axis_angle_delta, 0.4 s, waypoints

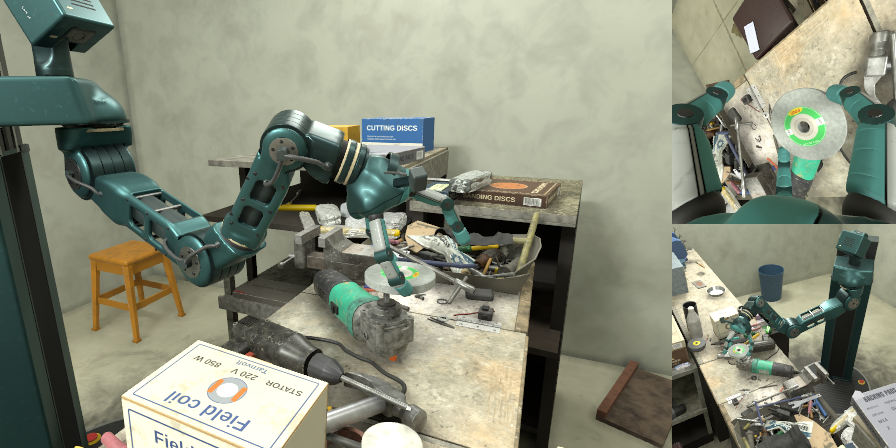R 532 -468 156, 45 -16 -88, -84 27 -48, 115, tips 0 -70 153, 54 31 153, -55 32 154. Camera 234 -980 368, 32 91 -26, 94 -34 -2

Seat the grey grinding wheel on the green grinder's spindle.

position: -1.2 1.3 -0.3; rotation: 0.19 0.05 0.98 3.6; gripper: 10.0; thumb: 0.0 0.0 0.0; index: -2.3 -1.3 -0.1; middle: 2.5 -1.5 -0.1
